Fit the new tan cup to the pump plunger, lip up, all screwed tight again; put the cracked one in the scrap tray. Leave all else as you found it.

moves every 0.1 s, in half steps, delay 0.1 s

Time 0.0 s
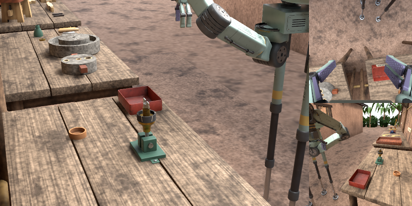C522 R527598710500600500519500402120e550579634

hold
B504502500
B515506500
B530511500
B543516499
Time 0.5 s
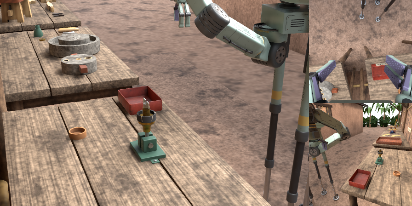C522 R524597708499600499519500402120e548579633

B552520499
B556522499
B556521499
B548518499
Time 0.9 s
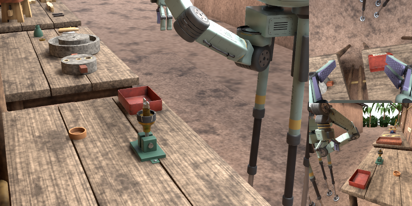C522 R504598696500600500519500402120e530579622

B538515499
B525510500
B510504500
hold
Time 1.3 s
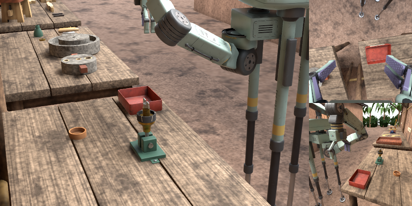C522 R491598688500600500519500402120e515579612

hold
hold
hold
hold
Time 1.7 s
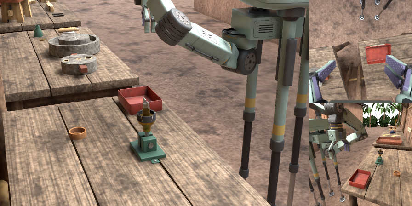C522 R492598689500600500519500402120e515579612

R501500496500498500460
R500502474500484500460
R500506447500468500460
R501508420500460500460
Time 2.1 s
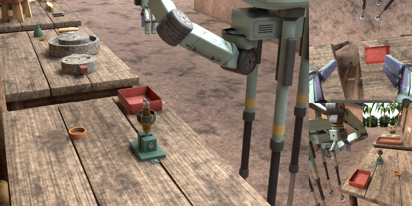C522 R492598685500600500526500403112e516579611

R501512400500460500460e563514428
R500512389500460500460e576514425
R501512387500460500460e581512431
R501512387498460499460e588506439
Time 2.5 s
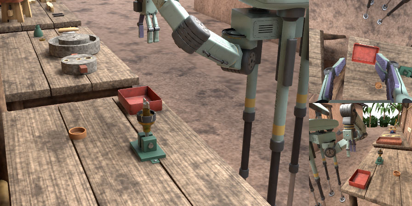C522 R492600665499600500553500415076e528582597

R501512387498460499468e600490449
R501512384498460499500e600492456
R501512387500460500500e586500463
R501514387500460500500e588494474
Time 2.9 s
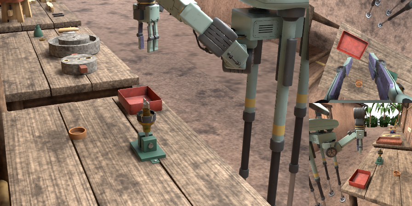C522 R492603641500600500574500433040e547582585

R501512387499460502500e585490482
R502512386497460500500e571500484
R499512386498460499500
R498514388500460500500
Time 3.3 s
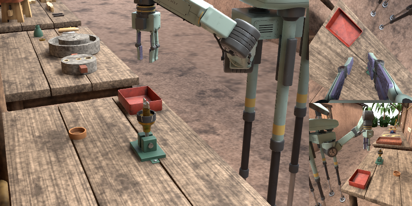C522 R492606618500600500590500457040e564582580

R500512389499460502500
R501512387497460500500
R501512387497460500500
R501512387500460500500
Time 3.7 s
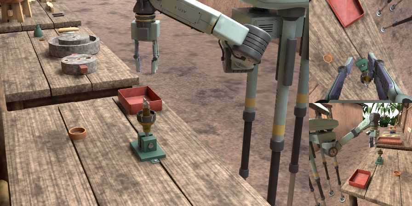C522 R492608594500600500599500485040e571585578

R500512389500460500500
R498514388497458500500
R499514393497460500500
R498510410497460500500
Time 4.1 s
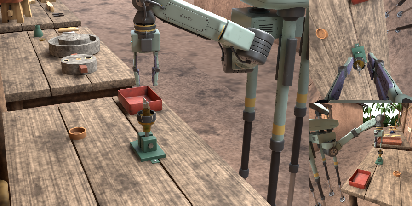C522 R492611571500600500599500514040e574587577

R500508432497462500500
R498504463497476500500
hold
hold
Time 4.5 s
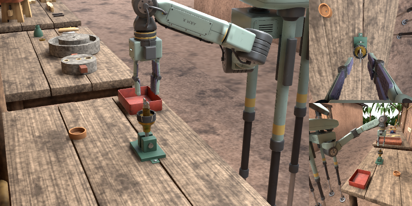C522 R493612559500600500594500535040e573587577

hold
hold
hold
R499522502500504500500
R498546503500508500500
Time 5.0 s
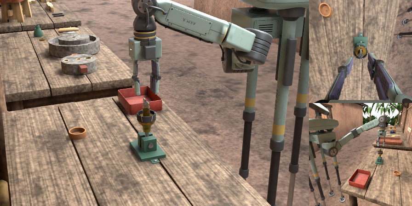C522 R492612559500600499594500535040e573587577

R499554502
R500544500
R500526500
hold
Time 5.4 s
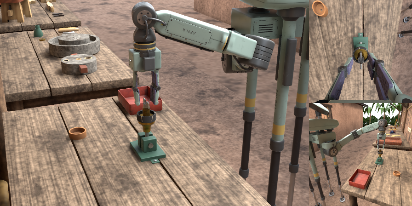C522 R492621560500600499595500531040e575592575

hold
R500498500502500501460
hold
hold
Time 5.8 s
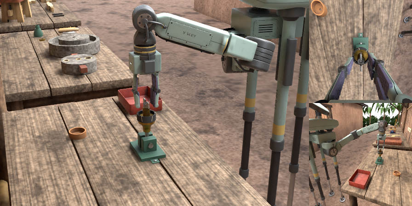C522 R492622560500600500595500531039e576593575

hold
hold
hold
hold
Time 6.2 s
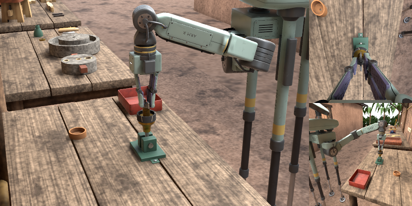C522 R492622560500600500595500531016e576593575

hold
hold
hold
R500500500500478500500
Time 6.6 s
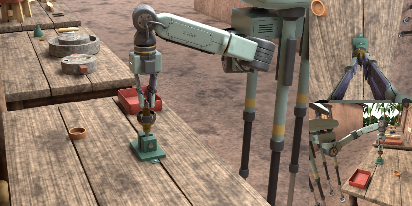C522 R492622560500600500595500531015e576593575

R500500500500454500500e504484505
R500500500500430500500
R500500500500418500500
R500500500500410500500
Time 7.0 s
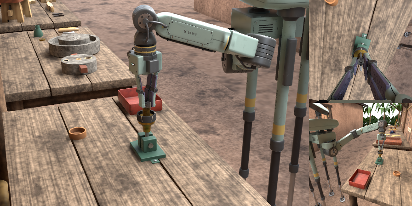C522 R492622560499600500578501563015e576590575

R500500500500412500500
R500500500500422500500
R500500500500438500500
R500500500500466500500
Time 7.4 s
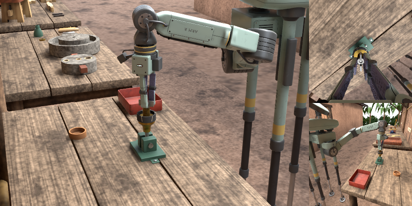C522 R492622560500600499530501595015e577587577

hold
R500500500500498500500
hold
hold
R500500500500500500510
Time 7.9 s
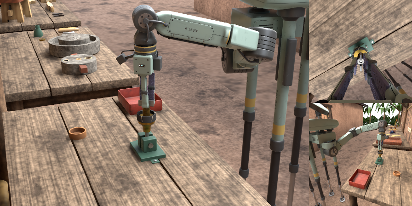C522 R492622560500600499520501598015e578586577

R500500500500500500509
hold
hold
R500498500
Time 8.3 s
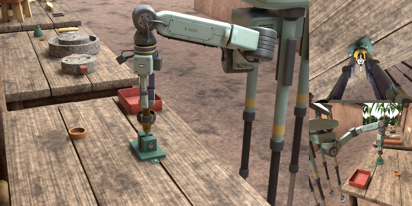C522 R492622560500600499520501598024e578586577

R500484500
R500470500
R500470500
R500478500e490502500
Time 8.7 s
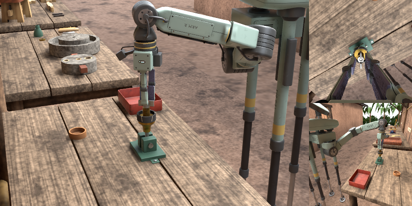C522 R492618560500600499520501598024e577584578

hold
hold
hold
R499500502500500500476
hold
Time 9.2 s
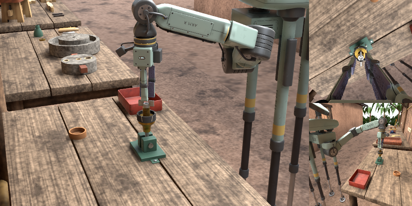C522 R492617560500600499520501598025e576585578

hold
hold
hold
hold
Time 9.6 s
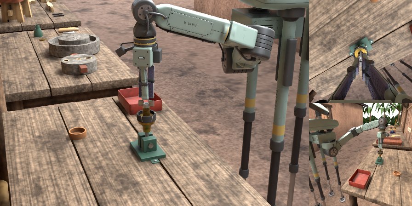C522 R492617560500600499520501598002e576585578

hold
hold
R497500485
R492500458
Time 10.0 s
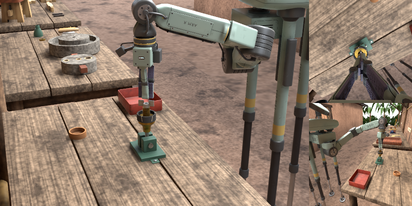C522 R492617560500600499520501598000e576585578

R499510452
R516522469
R536524495
R549512515
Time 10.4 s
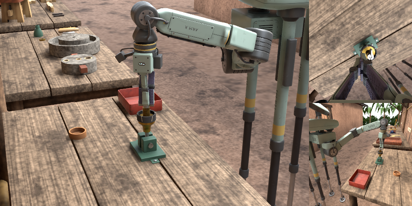C522 R493619552500600500520501598000e575586577

R544502531
R525500542
R499500550
R471498551
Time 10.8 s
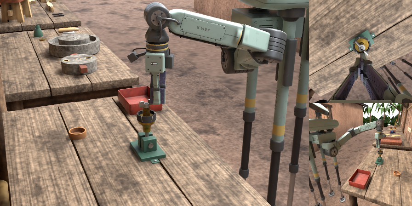C522 R501620559499600499520501598000e585587577

R447498540
R433500522
R432502500
R439500481
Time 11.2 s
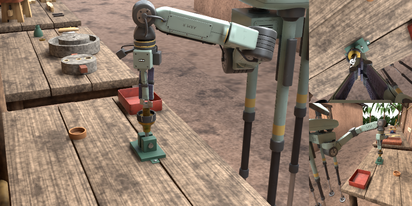C522 R490620566500600499520501598000e578586578

R460500464
R485500451
R516500449
R541500453
